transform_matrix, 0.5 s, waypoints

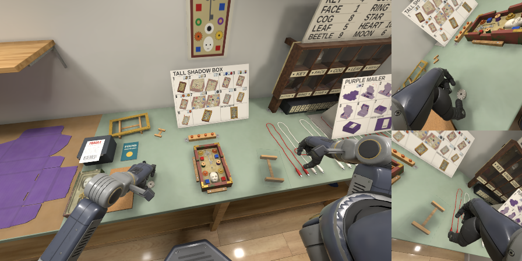R 341 -449 142, 0 0 -100, 98 -20 0, 24, tips 15 19 124, 15 74 125, 7 43 74, -10 40 66, -21 39 59. L 400 127 25, 2 -2 -100, -91 42 -2, 23, tips 16 -21 106, 16 -73 108, 6 -44 74, -10 -40 66, -21 -39 60. Base. Camera 110 -14 619, 67 -11 -73, -17 -99 0
right matrix: 0.195 0.981 0.002 0.341 0.981 -0.195 0.001 -0.449 0.002 0.002 -1.000 0.142; gripper: 0.024; thumb: 0.015 0.019 0.124; index: 0.015 0.074 0.125; middle: 0.007 0.043 0.074; ring: -0.010 0.040 0.066; little: -0.021 0.039 0.059
left matrix: -0.417 -0.909 0.016 0.400 -0.909 0.417 -0.016 0.127 0.008 -0.021 -1.000 0.025; gripper: 0.023; thumb: 0.016 -0.021 0.106; index: 0.016 -0.073 0.108; middle: 0.006 -0.044 0.074; ring: -0.010 -0.040 0.066; little: -0.021 -0.039 0.060
base: 0.000 0.000 0.000

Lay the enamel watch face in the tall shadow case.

right matrix: 0.195 0.981 0.002 0.340 0.981 -0.195 0.001 -0.449 0.002 0.002 -1.000 0.142; thumb: 0.015 0.020 0.124; index: 0.015 0.073 0.125
left matrix: -0.415 -0.909 0.016 0.401 -0.910 0.415 -0.006 0.126 -0.001 -0.017 -1.000 -0.004; thumb: 0.016 -0.020 0.106; index: 0.017 -0.073 0.107; ring: -0.010 -0.040 0.067
